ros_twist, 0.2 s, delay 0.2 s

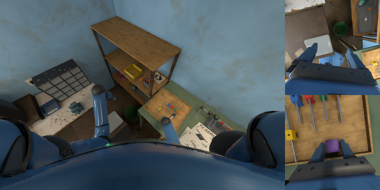R 351 -247 25, 28 -28 -92, -69 -72 0, 52. L 477 273 238, 17 2 -98, 32 -95 3, 94. Base. Camera 99 -2 955, 51 -1 -86, -3 -100 0

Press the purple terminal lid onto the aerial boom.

right_twist: {linear: {x: 0.001, y: 0.000, z: -0.003}, angular: {x: 0.00, y: -0.04, z: 0.00}}
right_gripper: {position: 0.012}
left_twist: {linear: {x: 0.000, y: 0.000, z: 0.000}, angular: {x: 0.00, y: 0.00, z: 0.00}}
left_gripper: {position: 0.094}
cmd_vel: {linear: {x: 0.000, y: 0.000}, angular: {z: 0.00}}
